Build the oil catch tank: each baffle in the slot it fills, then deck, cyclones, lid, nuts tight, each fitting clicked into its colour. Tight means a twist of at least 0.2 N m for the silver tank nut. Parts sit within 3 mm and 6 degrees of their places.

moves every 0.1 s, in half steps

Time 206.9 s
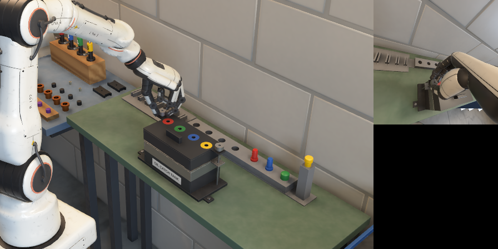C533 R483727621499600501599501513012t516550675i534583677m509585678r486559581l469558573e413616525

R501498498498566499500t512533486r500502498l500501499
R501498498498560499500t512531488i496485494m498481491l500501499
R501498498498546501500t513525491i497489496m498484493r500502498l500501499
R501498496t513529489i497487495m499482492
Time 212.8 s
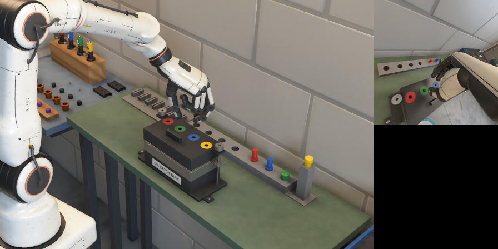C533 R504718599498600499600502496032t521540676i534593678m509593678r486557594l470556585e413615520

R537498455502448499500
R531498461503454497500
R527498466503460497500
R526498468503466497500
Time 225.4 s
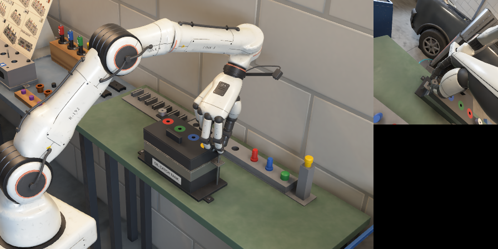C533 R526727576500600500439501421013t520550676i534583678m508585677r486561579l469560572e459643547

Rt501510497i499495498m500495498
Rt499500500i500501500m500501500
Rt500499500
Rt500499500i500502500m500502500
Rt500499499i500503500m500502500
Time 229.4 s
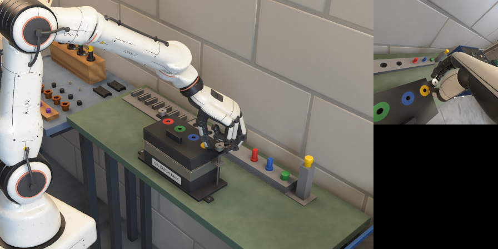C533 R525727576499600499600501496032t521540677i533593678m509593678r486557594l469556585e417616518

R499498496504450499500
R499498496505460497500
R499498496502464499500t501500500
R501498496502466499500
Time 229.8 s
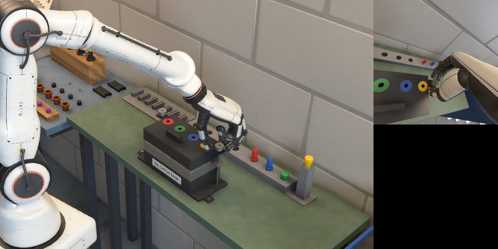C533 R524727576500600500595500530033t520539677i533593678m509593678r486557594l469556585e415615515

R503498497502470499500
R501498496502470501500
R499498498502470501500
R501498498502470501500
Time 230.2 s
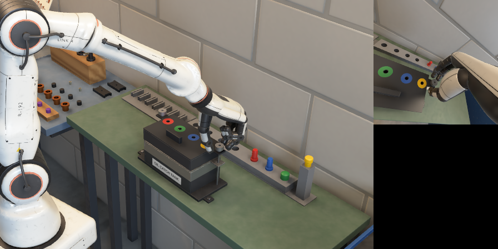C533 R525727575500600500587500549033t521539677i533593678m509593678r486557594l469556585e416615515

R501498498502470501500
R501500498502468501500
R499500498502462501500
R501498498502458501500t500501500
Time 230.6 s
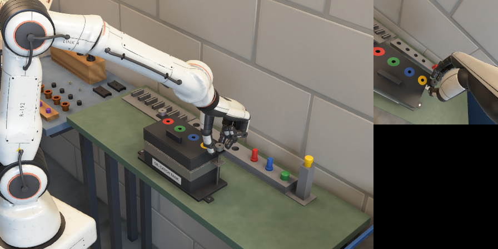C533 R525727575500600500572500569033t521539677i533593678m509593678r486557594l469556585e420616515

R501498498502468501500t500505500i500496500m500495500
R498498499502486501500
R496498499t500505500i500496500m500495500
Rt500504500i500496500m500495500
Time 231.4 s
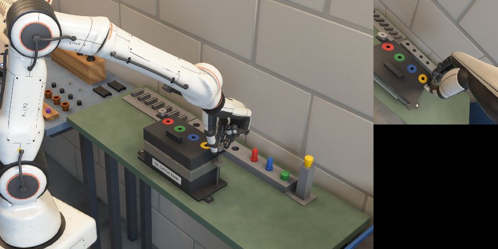C533 R525727575500600501559499581018t521547677i534586678m509587678r486557594l469556585e422616515

R496500499500540500500t503527490i498488495m499485494r500500496l501501496
R498498499500540500500t505538485i497482493m499480491r500500496
R498498499498534499500t505536485r500500496l501501496
R498498501498532499500r500500496l501501497
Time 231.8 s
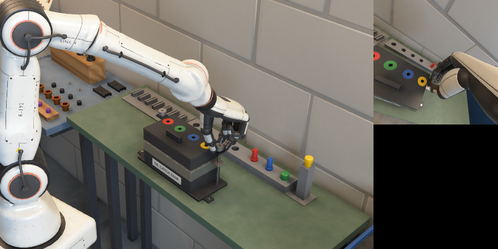C533 R525727575499600501580500560013t521551676i534584677m509586678r486557589l470557581e417616515

R498498501500530500500r499500496l501501497
R498498501500530500500r499501496l500501497
R498498501498530499500m499480491r500501496l500500497
R498498501498530499500r500501496l500501497
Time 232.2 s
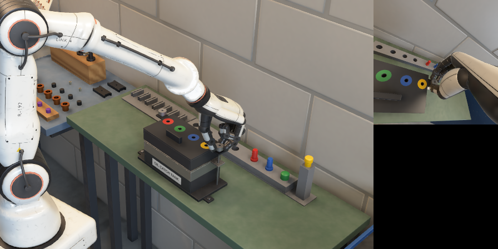C533 R525727575500600501592500540013t521551676i534584677m509586678r486557584l470558576e415615515

R498498501500534500500
R498498501500536500500t506534486r499501497l500501497
R498498501498536499500
R498498501498544501500r500502498
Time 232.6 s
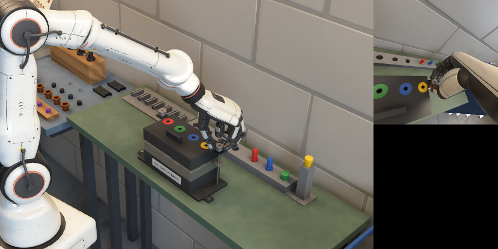C533 R525727575500600501599499514013t521551676i534584677m509586678r486558580l469559573e415615516

R499498502498556501500
R499498502498566499500
R499498502498576499500r499502499
R500498500499584502500
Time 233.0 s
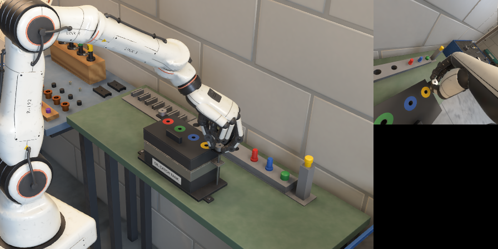C533 R525727576501600502594499466014t518551675i534583677m509588678r486560579l469559572e420617522

R501500498499586502500
R499500496497586503500t512535486i496486495m498476489
R495500494497580503500
R497500495499574504500
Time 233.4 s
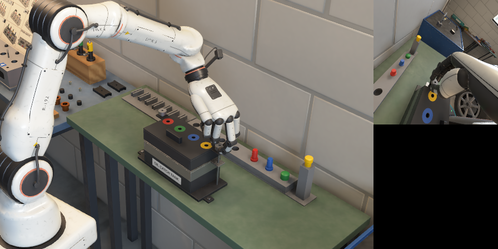C533 R526727577502600501556500417012t518551675i534581677m508588679r486561579l469559572e432622535

R497500495499572504500
R495500494499562504500t514535485i497488495
R494502494501536504500
Rt507533486i498492497m499474488
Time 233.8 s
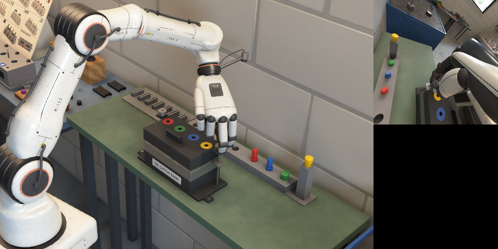C533 R527727577502600500519500402010t523552675i533577675m509589679r486561579l469559572e441629542

hold
R487500496499502502500
hold
hold
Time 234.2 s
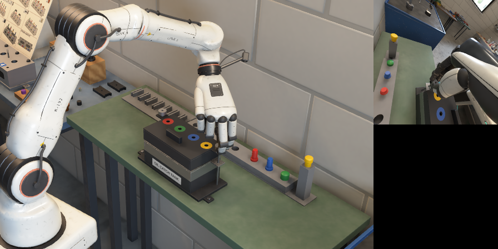C533 R527727577502600500519500402010t523552676i533577676m509589679r486561579l469559572e442629542

R489500495501526502500
R489500495501550502500t503534485i497491496m499478490
R489502495501558502500
R486500498501554502500t497530486i498491496m498476489
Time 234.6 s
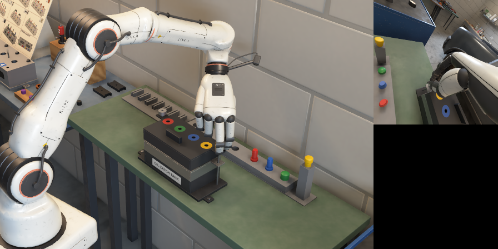C533 R528727576502600500491500400004t529557674i532574675m510589679r486561579l469559572e448634545

R484502499501536504500
hold
Rt495522490m498478490
hold
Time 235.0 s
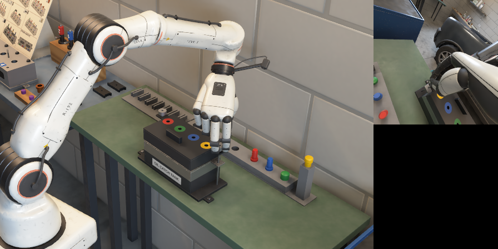C533 R527726575502600499476500403000t533565671i534580677m509585678r486561579l469559572e451636546

Rt495520491
Rt493510496i498492497m500486494r500499502l501499502
Rt489489503i499504500m500499498r500497509l501499505
Rt488475505i501513501m500508499l502496508
Rt487472505i500512501m500509499r500498511l501498509
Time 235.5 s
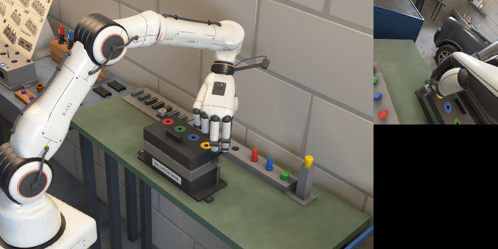C533 R527726575502600500476500403005t533561672i533585677m508588678r486558587l470557578e451637546

R488506505t485471505m501508500l500499506
Rt492486502m500503501r500500503l500500503
Rt499499500i500501500r500500501l500500502
Rt502505500m500499500r500500501
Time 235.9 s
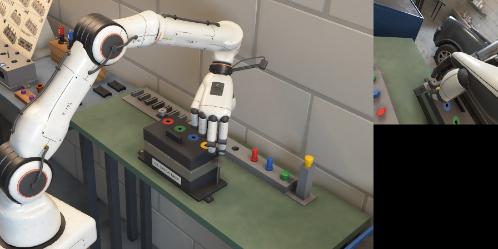C533 R525727576500600500476500403040t519533677i533594678m509595678r486557593l470556584e451637547

hold
hold
Rt501501500
hold
hold
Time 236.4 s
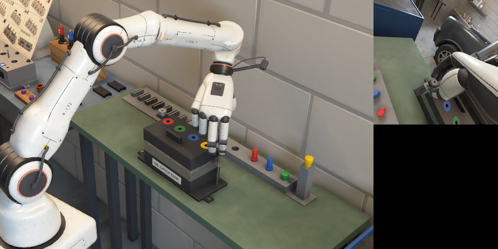C533 R526727576500600500476500403035t521539677i533594678m509594678r486557594l469556585e451637546

R499500498502472499500t500501500i500499500m500499500
R499500498502444499500
R494498498500430500500t500501500
R496500501498426499500
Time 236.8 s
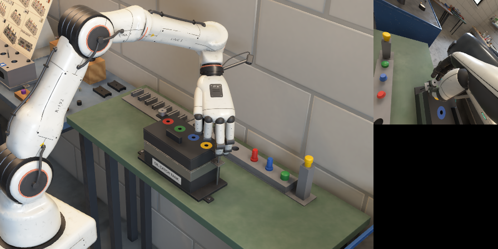C533 R526727576500600501517501401032t522540677i533593678m509594678r486557594l469556585e444630543

R496500499501418498500
R494500498501414498500
R492498498501410498500t498499500
R494498498501408498500
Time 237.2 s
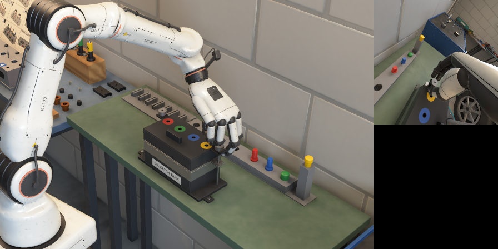C533 R525727576499600501574501432032t522541677i533593678m509594678r486557594l469556585e430621532

R495498496501410498500t498499500
R495498496501416498500t498499500
R497498497502426499500
R499498498503436497500
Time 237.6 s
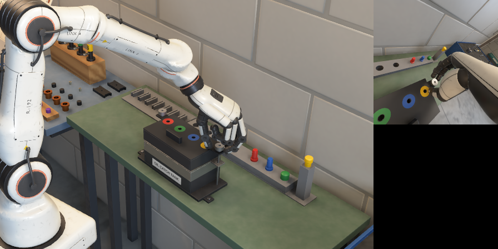C533 R525727576498600500599502486032t520540676i533593678m509594678r486557594l469556585e419616520

R499498498503446497500t499499500
R497498497502454499500t500502500i500498500m500497500
R498498499502474499500t501504500i500496500m500495500
R498498499t501505500i500496500m500495500
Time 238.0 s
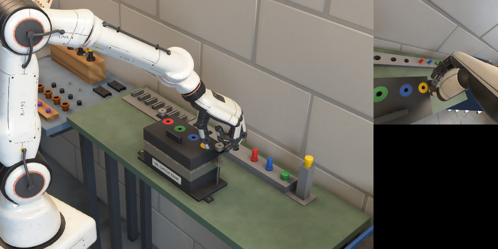C533 R525727576499600500599501513026t521543676i533590678m509590678r486557594l469556585e416615516

Rt501504500i500496500m500495500
Rt500504500i500496500m500501500
Rt500504500i500495500m500501499
R498498499500502500500t500504500i500495500
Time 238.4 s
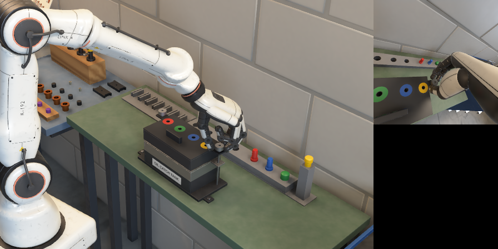C533 R525727576499600501599500513019t521548677i534586678m509591678r486557594l469556585e415615516

R498498499500512500500t500504500i500501500
R500500500500526500500t500499500i500498499
R500500500500534500500t501513496i498491497m500494498r500500498l501500498
R500500500498538499500t503527490i497484495m499487495r500500496l501500496
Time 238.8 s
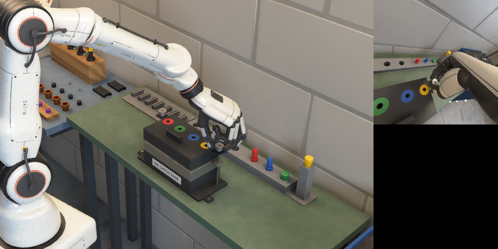C533 R525727576500600502600501493016t520550676i534584678m509589677r486557593l470556584e417616518

R500500500498540499500t505538484i496480493m499483493r500500496
R501498498498536499500m499483493r500500496l501501496
R501498498499522502500m499483493r500500496l501501496
Rr500501496
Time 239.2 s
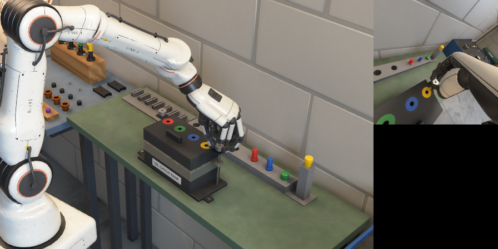C533 R525727577500600501596501471013t520551676i533582677m508589677r486557587l470557578e420617522

R499498496t507536485r500501496l500501497
Rr500501496l500501497
R498498493498502499500t502533485m500482492r500501496l500501497
R498498493500514500500r500501497l500501497
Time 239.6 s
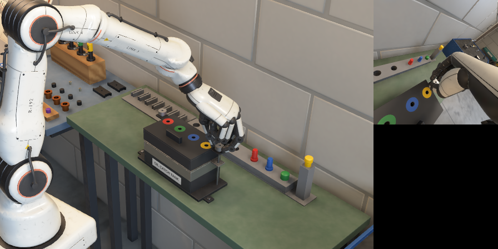C533 R525727577500600501595500470010t525554675i533581677m508589677r486558582l470558575e420617522

R500498494500526500500
R500498494499530502500t499532486i497485494m500481492r499502498l500501498
R498498493499530502500
R498500493499520502500
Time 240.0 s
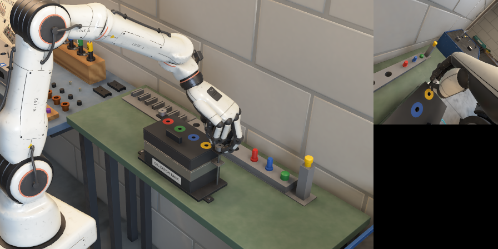C533 R525727577501600502587500451010t522554675i533579677m510590678r486560580l469559572e423618525

Ri497487495m498479491r500502499
hold
hold
R497500491499520502500
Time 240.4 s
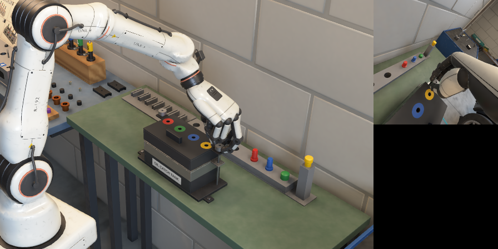C533 R525727577500600502586501448010t522553675i533578677m508590678r486561579l469559572e424618526

R498500491499538502500i498489495
R497500491498528501500
R495500490498512501500i498492497m499477490
R495500488
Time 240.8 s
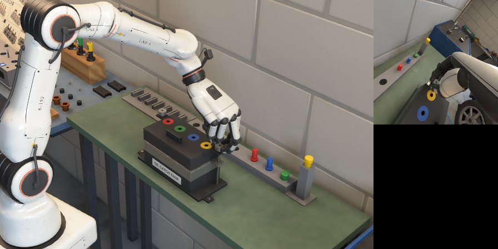C533 R526727578501600501576500435009t519553675i533575676m509592678r486561579l469559572e427620530

hold
R495500488501504502500
R495500488501518502500t506533485i498494497m499476489
R497500489499530502500
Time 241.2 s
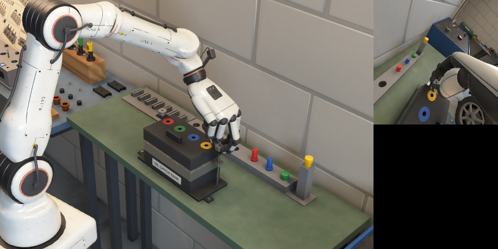C533 R526727578501600502573501432009t518553675i533575676m510592678r486561579l469559572e428620531

R495500488499524502500
Rt509534485i498496498
Rt508534485i497491496m497479491
hold
R493500488t506526490i498493497m498484494
Rt503509497i500498499m500494498
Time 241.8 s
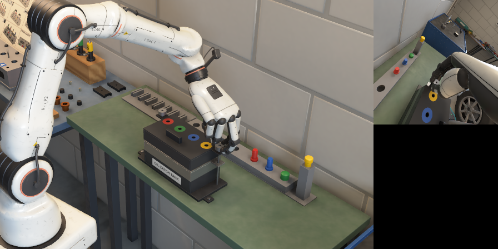C533 R526727578501600501567500426010t516552675i532574675m509592678r486561579l469559572e430621533

Rt501500500i501501500m501500500
Rt501499500i500502500m501501500
Rt500499500i500503500m501502500
Rt500498500i500504501m500502500
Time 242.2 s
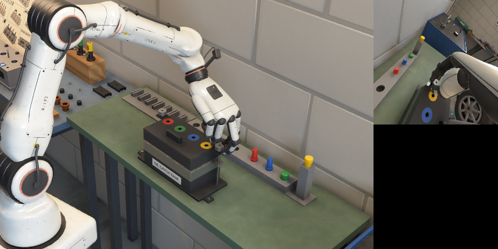C533 R526727578501600502566501425014t517550675i534575674m511595679r486561579l469559572e430621533

Rt501493500i501510501m500505499r500499502l500499502
Rt503489501i502518503m499506500r500500505
Rt503492501i502522504m499503500r500497508l501497507
Rt503496501i498516502m499499500r500498505l501499504
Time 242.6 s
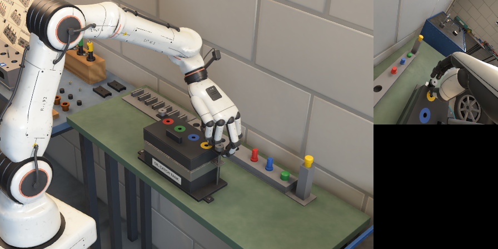C533 R525727576500600502566501425037t520540676i535595678m510600678r486559586l469557577e430621532

Ri498503500m499496499r500496506l501498507
Rt501499500i499497500m500496500r500498505l501499506
Rm500496500
Rt501499500i500498500r500500503
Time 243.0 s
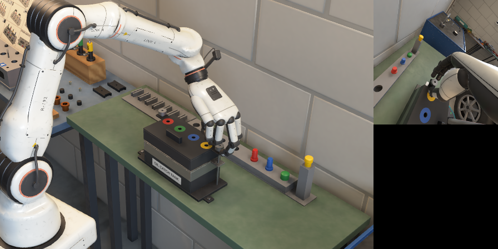C533 R525727576500600501566501425035t521539676i534595678m509595678r486557592l470556584e430621532

Rr500501502l500500501
hold
hold
R498488499t501499500
R500476500
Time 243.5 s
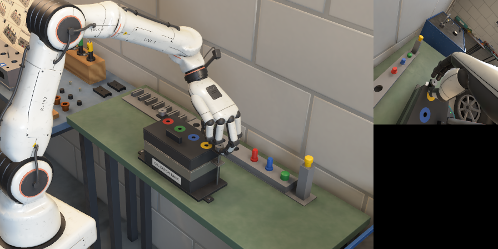C533 R525726577500600502566501425034t522539676i534594678m509594678r486557594l470556584e430621532

R500462500500498500500
R502460501498494499500t500502500i500498500m500497500
R507470504498486499500t500504499m500498499
R514488510501478498500t501516496i499493498m499493497r500500497l501500498
